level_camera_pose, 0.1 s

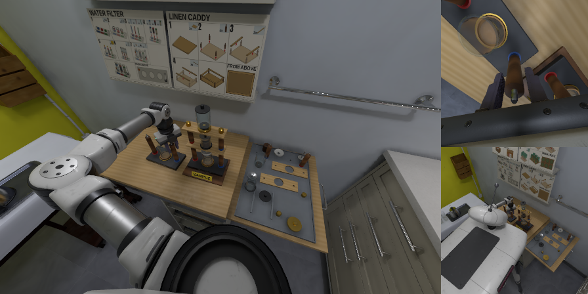R -243 556 509, 0 100 1, 75 0 66, 34. Base. Head 4 47. Camera 674, 0 73 68, 100 0 0
R439639377500600501575500566034 B500500500 E500500

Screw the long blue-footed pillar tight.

R439639377500600501573500569039
